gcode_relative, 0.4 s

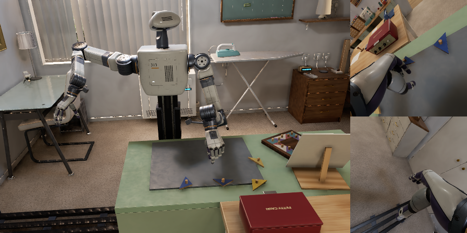R 320 -519 1021, 0 0 -100, 77 -64 0, 96, tips 15 -12 123, 21 106 124, 4 106 125, -13 107 122, -28 104 102. L 579 250 922, -1 0 -100, -97 -24 1, 13, tips 15 -27 124, 15 -66 126, 6 -44 74, -10 -40 66, -22 -39 59. Base. Camera 1745 164 1684, -91 -6 -42, -4 100 -4

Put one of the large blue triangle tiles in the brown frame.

T2 G91 G1 X62.9 Y-71.2 Z-1.9 A-0.1 B0.1 C4.7 S12.3
